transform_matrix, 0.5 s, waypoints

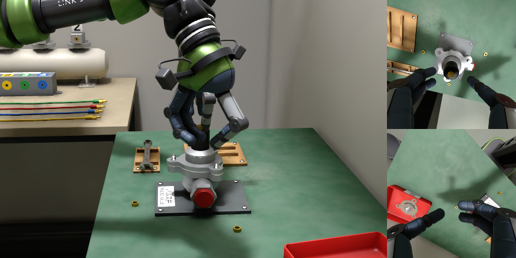R 428 -310 191, 0 0 -100, -70 71 0, 22, tips 0 -20 129, 12 19 131, -12 19 131. L 438 -96 177, -1 1 -100, 17 -99 -1, 58, tips 0 38 145, 12 -37 146, -12 -37 147. Base. Camera 366 -1021 457, 6 95 -32, 100 -6 0
right matrix: -0.710 -0.705 0.003 0.428 -0.705 0.710 0.004 -0.310 -0.005 0.001 -1.000 0.191; gripper: 0.022; thumb: 0.000 -0.020 0.129; index: 0.012 0.019 0.131; middle: -0.012 0.019 0.131
left matrix: 0.985 0.171 -0.007 0.438 0.171 -0.985 0.013 -0.096 -0.005 -0.014 -1.000 0.177; gripper: 0.058; thumb: 0.000 0.038 0.145; index: 0.012 -0.037 0.146; middle: -0.012 -0.037 0.147
base: 0.000 0.000 0.000

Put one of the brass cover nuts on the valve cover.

right matrix: -0.710 -0.705 0.003 0.428 -0.705 0.710 0.003 -0.310 -0.004 0.000 -1.000 0.192
left matrix: 0.988 0.151 -0.008 0.434 0.151 -0.988 0.001 -0.003 -0.007 -0.002 -1.000 0.185; gripper: 0.122; thumb: 0.000 0.073 0.145; index: 0.012 -0.070 0.147; middle: -0.012 -0.070 0.147
